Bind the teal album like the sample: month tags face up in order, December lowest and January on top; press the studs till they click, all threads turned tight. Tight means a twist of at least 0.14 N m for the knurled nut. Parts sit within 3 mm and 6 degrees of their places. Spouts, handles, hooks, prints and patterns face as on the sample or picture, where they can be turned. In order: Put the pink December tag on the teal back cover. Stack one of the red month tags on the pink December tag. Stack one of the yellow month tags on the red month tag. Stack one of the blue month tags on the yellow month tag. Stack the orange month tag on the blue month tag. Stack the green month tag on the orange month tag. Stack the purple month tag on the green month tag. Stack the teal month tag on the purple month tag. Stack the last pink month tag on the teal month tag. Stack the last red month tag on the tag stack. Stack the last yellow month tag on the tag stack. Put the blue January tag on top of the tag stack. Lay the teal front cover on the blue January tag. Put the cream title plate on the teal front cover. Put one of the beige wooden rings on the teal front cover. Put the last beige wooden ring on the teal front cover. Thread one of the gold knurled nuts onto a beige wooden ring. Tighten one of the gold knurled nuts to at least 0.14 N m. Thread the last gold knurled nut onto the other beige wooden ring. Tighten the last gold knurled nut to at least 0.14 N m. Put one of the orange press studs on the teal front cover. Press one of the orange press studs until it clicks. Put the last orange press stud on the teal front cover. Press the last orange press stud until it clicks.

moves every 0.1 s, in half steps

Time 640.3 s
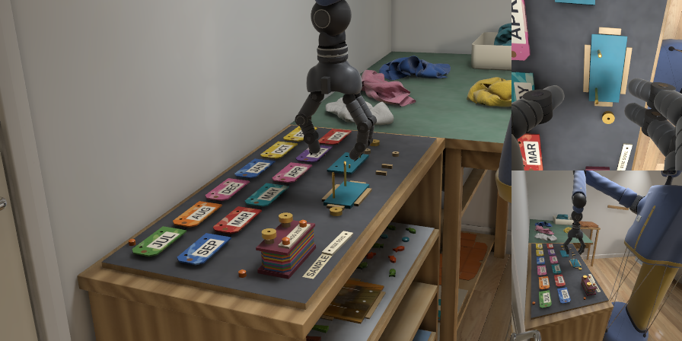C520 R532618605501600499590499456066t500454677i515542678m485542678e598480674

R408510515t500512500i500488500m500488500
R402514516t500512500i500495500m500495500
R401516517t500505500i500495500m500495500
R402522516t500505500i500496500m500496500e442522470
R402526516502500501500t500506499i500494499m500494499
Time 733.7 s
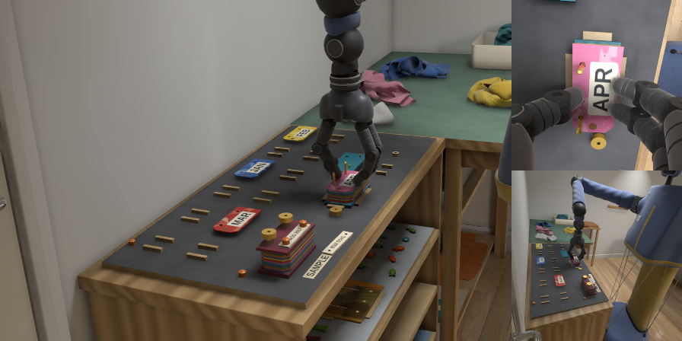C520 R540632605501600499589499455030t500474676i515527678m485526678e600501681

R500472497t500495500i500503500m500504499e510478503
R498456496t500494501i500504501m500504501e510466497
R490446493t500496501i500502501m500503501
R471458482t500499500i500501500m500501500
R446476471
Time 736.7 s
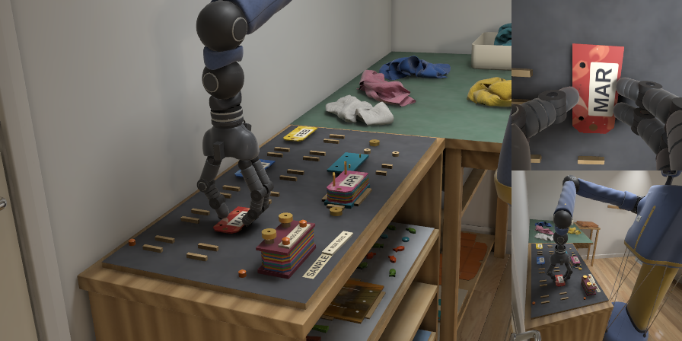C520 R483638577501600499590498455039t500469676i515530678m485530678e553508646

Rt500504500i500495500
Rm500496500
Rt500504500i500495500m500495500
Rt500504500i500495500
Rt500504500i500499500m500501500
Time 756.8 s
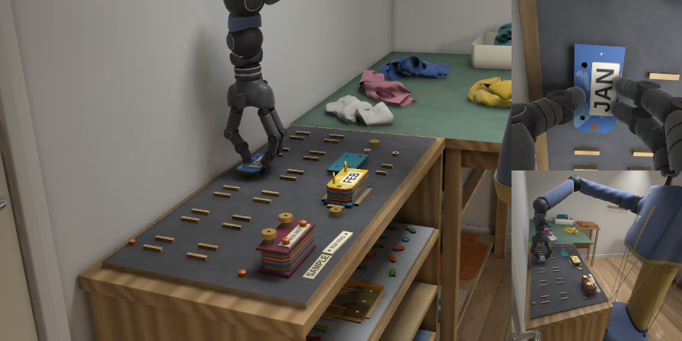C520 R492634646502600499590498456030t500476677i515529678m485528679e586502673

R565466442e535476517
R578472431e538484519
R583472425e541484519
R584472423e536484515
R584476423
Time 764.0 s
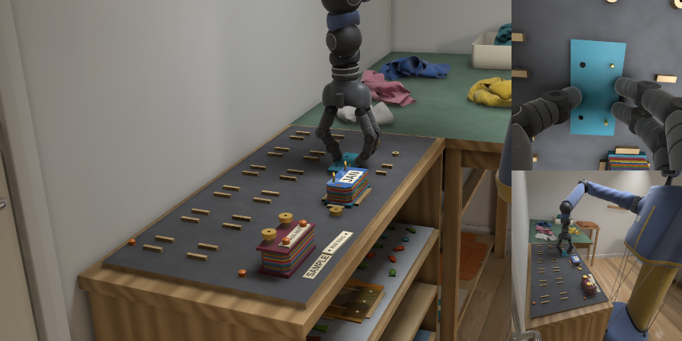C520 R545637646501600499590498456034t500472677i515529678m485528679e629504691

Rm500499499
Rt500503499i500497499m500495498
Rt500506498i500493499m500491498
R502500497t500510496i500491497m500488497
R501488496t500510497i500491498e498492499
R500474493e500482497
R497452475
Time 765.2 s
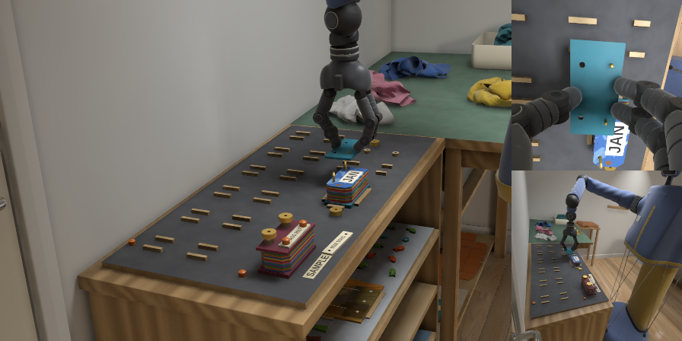C520 R542622627501600500590499456034t500472677i515528678m485528678e619494687

R487494392
R490498401
R492498428
R495498454
R500496477
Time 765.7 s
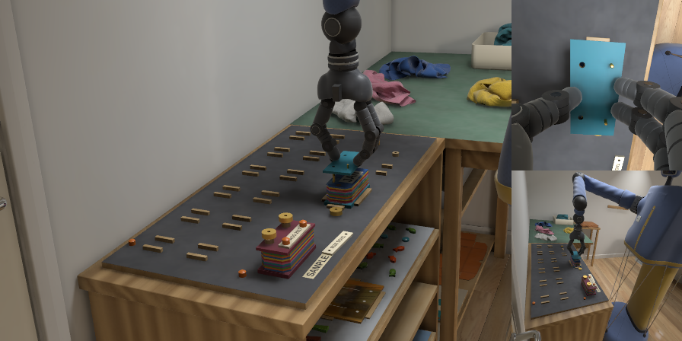C520 R540622605502600500590498456034t500472677i515528678m485528678e603494680

R500496490
hold
hold
hold
R501502498500502503500e508500503
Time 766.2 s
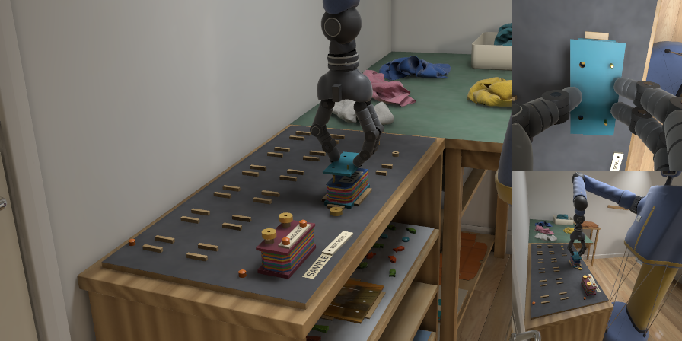C520 R540622604502600499590498456034t500472677i515528678m485528678e602494680

R502506497
R502506497500500503500
R500508497
R500510497
R500510497
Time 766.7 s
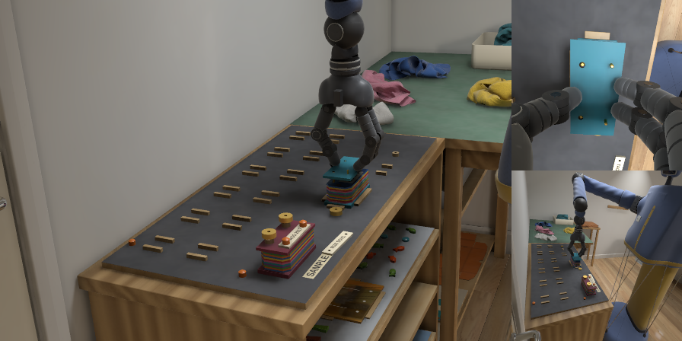C520 R540624604500600499590499456034t500472677i515528678m485528678e602496681

R501508498
R501508498
R501508496
R500508497
R500508497
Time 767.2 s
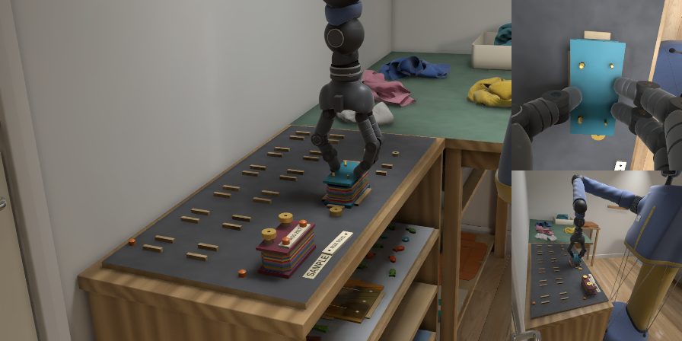C520 R540627605500600499590500455034t500472677i515528678m485528678e602498681

R501508498
R502504497
hold
R500498497
hold
R500498497
R500496497t500507498i500495499m500493498
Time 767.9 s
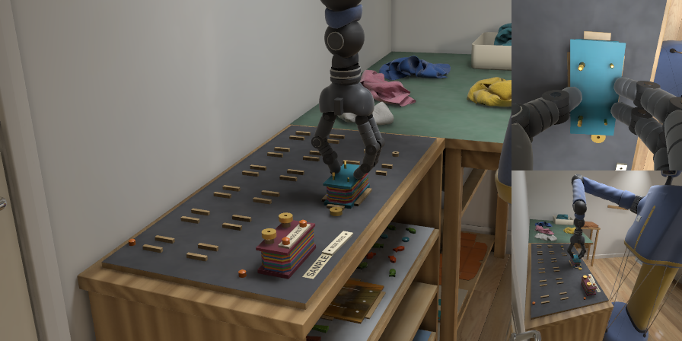C520 R540629605500600499590500455034t500472677i515528678m485528678e601499681

R501492496t500501499i500499499m500499499
R501484496t500496500i500502500m500503500
R501474496t500495500i500503500
R497464485m500503500
R493462470500492500500t500498500
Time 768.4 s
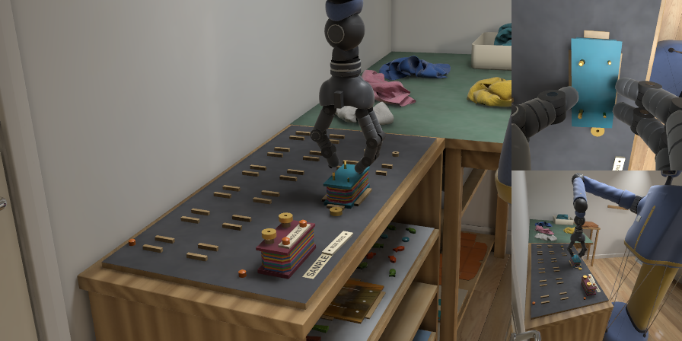C520 R540624604500600499590500455040t500468676i515530678m485530678e602496680

R489474449500462500500e463476476
R489488436501432498500e443478466
R487494432501416498500
R486494436500410500500
R488496440499410502500
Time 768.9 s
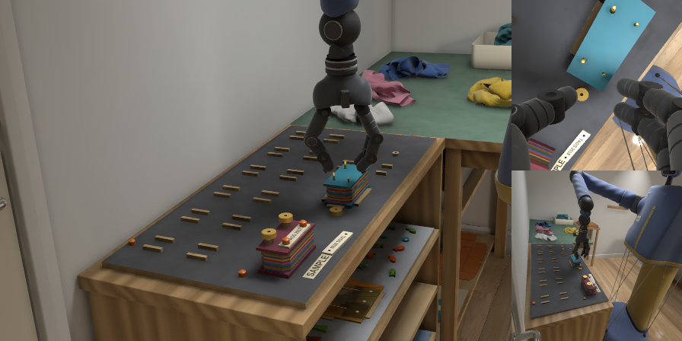C520 R537620589501600500599499511042t500467676i515531678m485531678e588491672

R490496441498410499500e451488465
R490496441498412499500e451484462
R488496443500412500500e452484461
R490496444500410500500
R490496444500410500500
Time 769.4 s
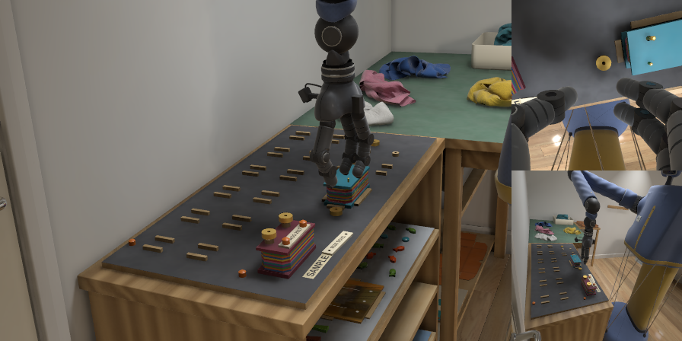C520 R534620575501600501560499580042t500467676i515531678m485531678e574487661

R490496444500410500500
R491496445500412500500e461488462
R490496444499412502500e463484459
R490496444499410502500
R490498441500410500500
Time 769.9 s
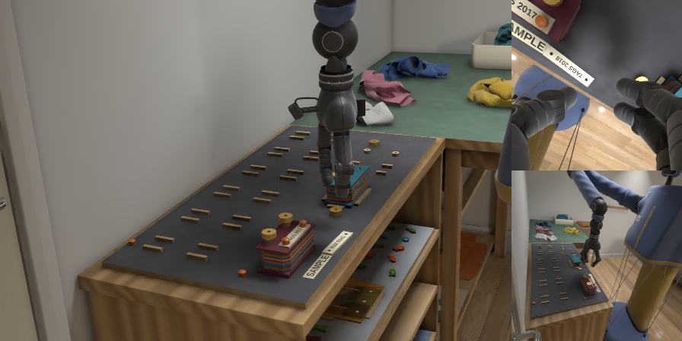C520 R531620561499600501484498599042t500467676i515531678m485531678e562483649

R490504444500412500500
R492520458500416500500
R497540475500422500500e475522480
R500558487500432500500e479532491
R501564496499444502500
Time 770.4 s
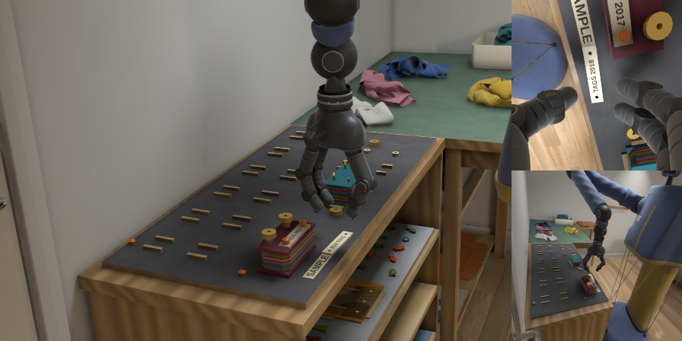C520 R529627552499600501422498563042t500467676i515531678m485531678e553486640

R501552498499468502500
R500534497500488500500
R502516497
hold
hold
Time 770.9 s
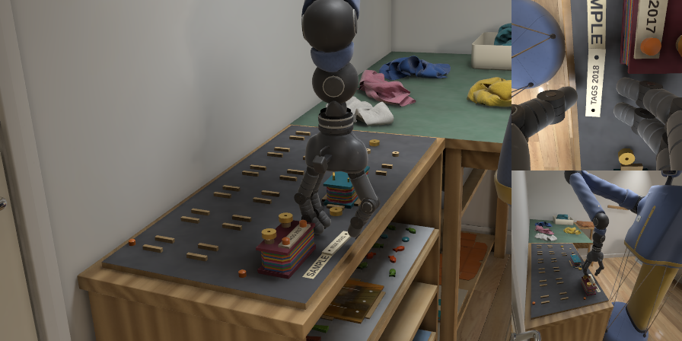C520 R529636552499600501414498550042t500467676i515531678m485531678e551493639

hold
Rt500508500i500492500m500492500
R500500497t500512500i500488500m500488500
Rt500512500i500488500m500488500
R500502497t500511500i500489500m500488500
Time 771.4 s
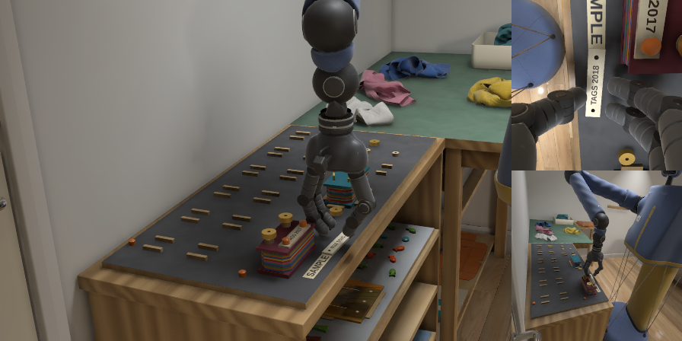C520 R529636552499600501414498551018t500479677i515519678m485520678e551493639

R501504498t500503499i500498499m500497499
R501506498t500502500i500497500m500497500
R501512498t500502499i500498499m500498499
R501516498t500506498i500495499m500495499
R502512497t500500501i500499500m500499500
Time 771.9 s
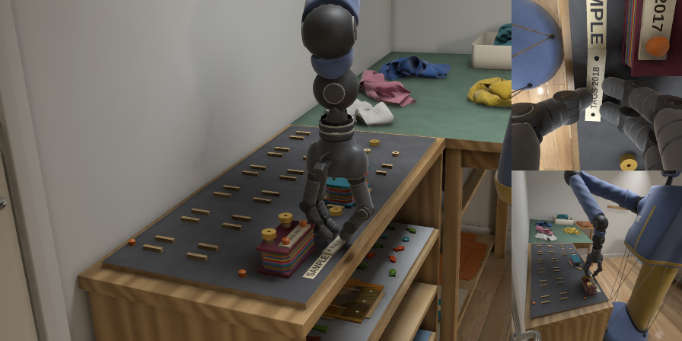C520 R529639552499600501414498551008t500484675i515515677m485514677e550495640

R501504498t500502499i500498499m500498499
Rt500500501i500500501m500500501
Rt500502500i500499500m500499500
Rt500501501i500499501m500499501
Rt500503501i500496501m500496501
Rt500504501
Rt500505500i500495500m500495500
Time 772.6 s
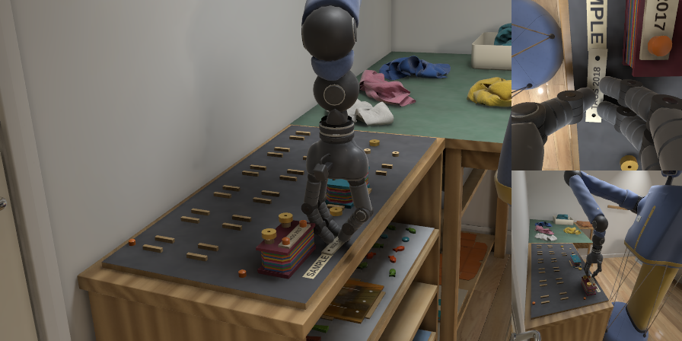C520 R530640552499600501414498551001t500488677i515511679m485511679e550496640

Rt500502499i500498499m500497499
Rt500504498i500496498m500495498
Rt500507497i500494497m500493497
Rt500508497
hold
Ri500493497
R501498496
R501486496
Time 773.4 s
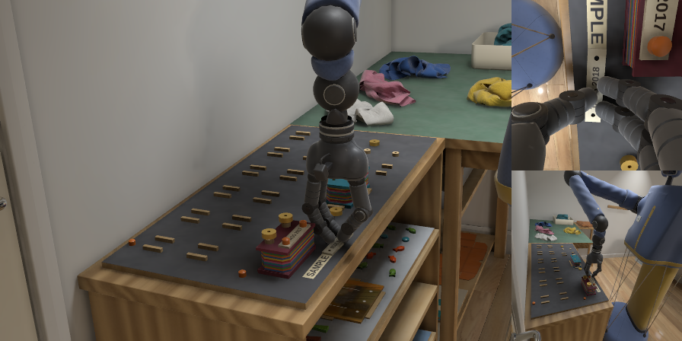C520 R530640552499600501414498551000t500489677i515510678m485509679e550496640

R501470498500502500500
R500446500500516500500
R501430498500534500500e523450510
R500426500500560500500e524454511
R502436507500580500500e528466519
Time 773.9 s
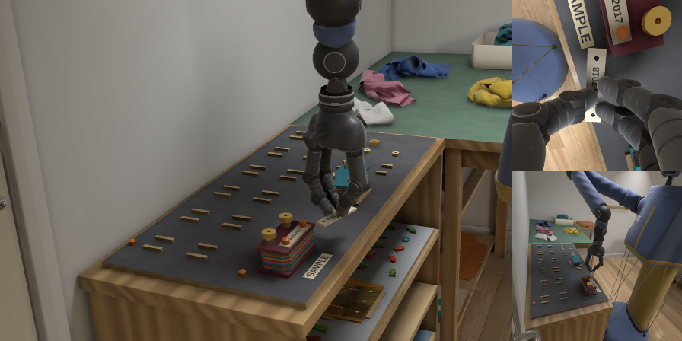C520 R530626553498600501428498570000t500489677i515510678m485509679e554486641

R506458525500590500500e534484534
R511480541500590500500e540498543
R514494551501592498500
R515498552501594498500
R515500549501596498500
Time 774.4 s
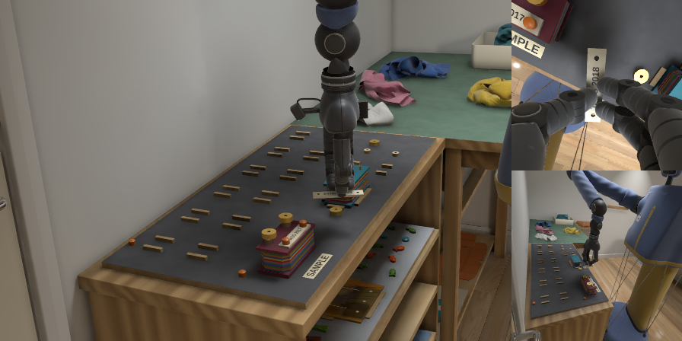C520 R533621565500600501511499599000t500489677i515510678m485509679e564485651

R513500548502596501500e545514547
R513500548503596500500e544512544
R515500549503596500500e547514547
R515500549501596498500e550516546
R515500549501596498500e553516546
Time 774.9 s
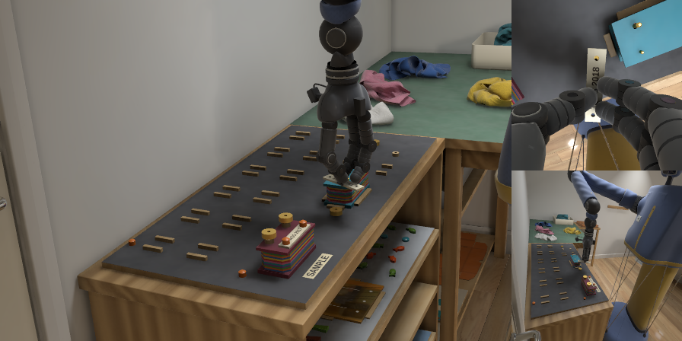C520 R537621578502600501583498556000t500489677i515510678m485509679e576489663

R515500552503594500500e554514544
R517500553503594500500e559516545
R516498555502596501500e566516548
R516500558502594501500e567514544
R518500562503578500500
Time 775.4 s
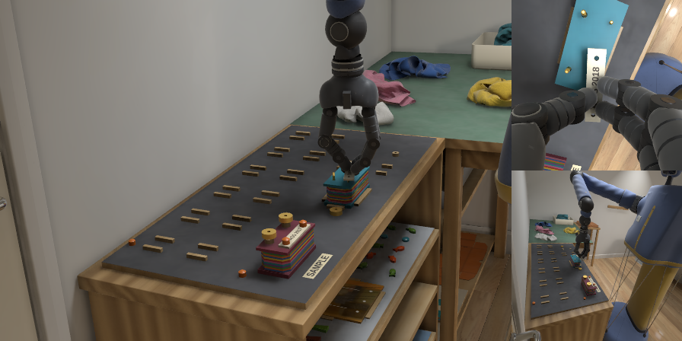C520 R541622593501600500597499475000t500489677i515510678m485509679e591492674

R518502559501558498500
R511508541500532500500
R507512520500512500500
R502508504
hold
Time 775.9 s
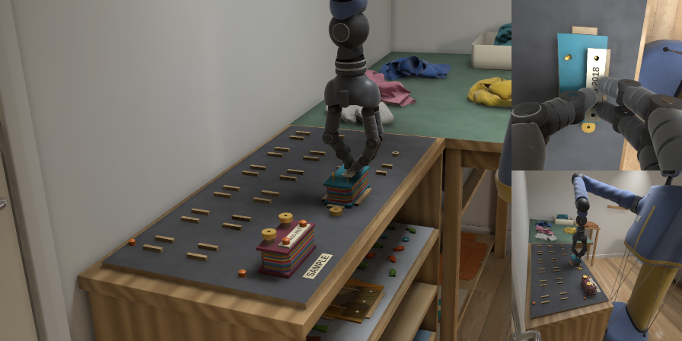C520 R543624601502600499590498455000t500489677i515510678m485509679e601495680

R500498497
hold
hold
hold
R500500497502500501500
R501504496
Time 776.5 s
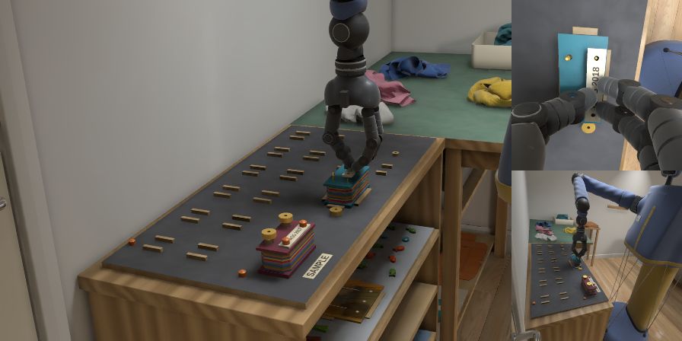C520 R543624601502600499590498456000t500489677i515510678m485509679e601495680

R501508496500500503500
R500508497
R501508498
R502506497
R501506496
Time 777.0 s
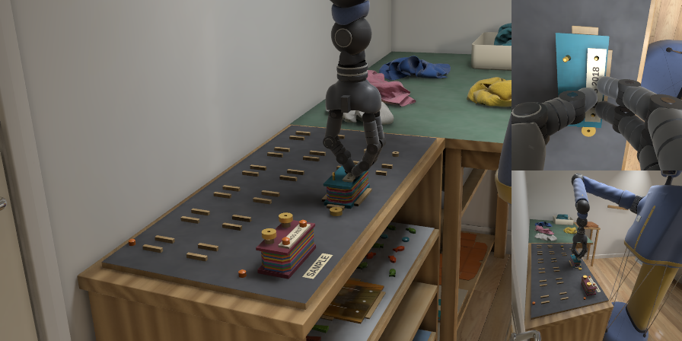C520 R543627601500600499590499456000t500489677i515510678m485509679e601497680

R500506497
R500506497
hold
hold
R500498497
